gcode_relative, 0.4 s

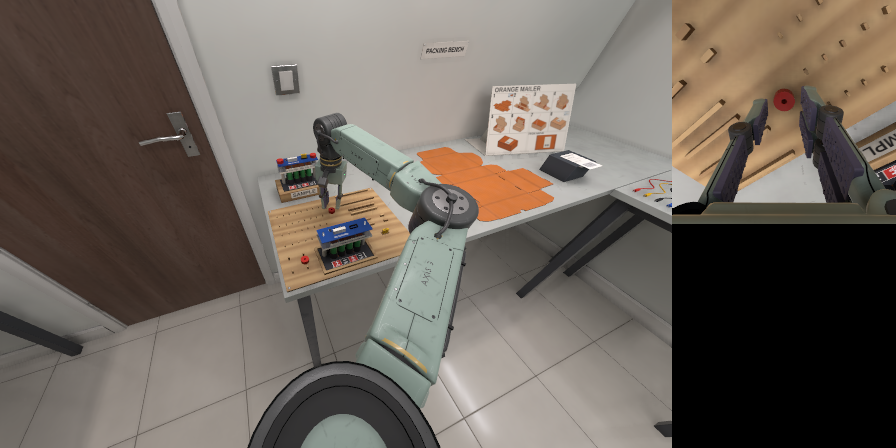R 830 65 42, 0 0 -100, 24 97 0, 32. Base. Head 4 44. Camera 238 6 518, 72 5 -70, 7 -100 0

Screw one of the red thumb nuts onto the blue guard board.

G91 G1 X-0.4 Y-0.2 Z-13.0
